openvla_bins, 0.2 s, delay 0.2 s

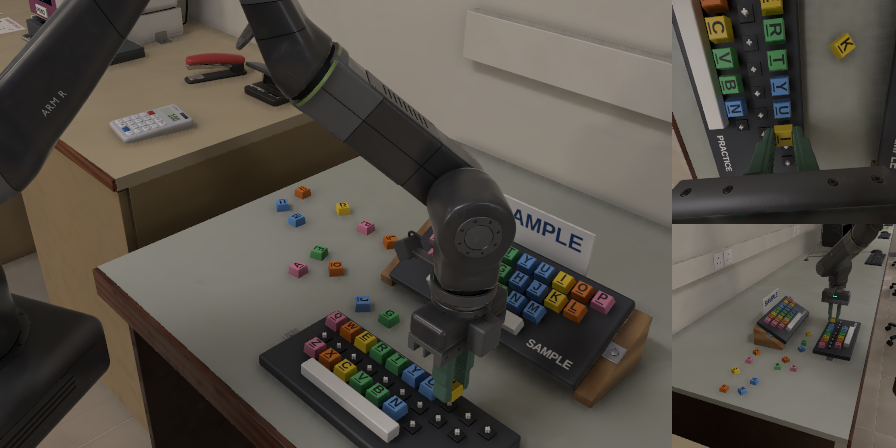R 133 184 836, 0 85 53, 74 -35 57, 20. Base. Camera 654, 0 -85 -53

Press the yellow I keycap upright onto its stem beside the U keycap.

128 133 131 128 128 128 1 128 128 128
